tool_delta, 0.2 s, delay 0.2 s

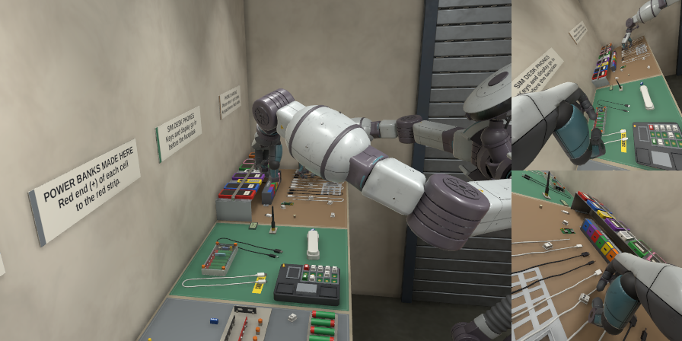R 255 734 2078, 1 100 0, -95 1 -33, 6, tips 24 39 133, 26 77 135, 9 55 93. L 21 390 1101, 0 100 0, 31 0 -95, 10, tips 24 -37 133, 26 -80 136, 9 -55 93. Base. Camera 773, -1 31 95, 100 4 0

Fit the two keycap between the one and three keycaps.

R515500514499500499503t500498500i500502500m500500500 L500500500t500500500i500500500m500500500 B500500500
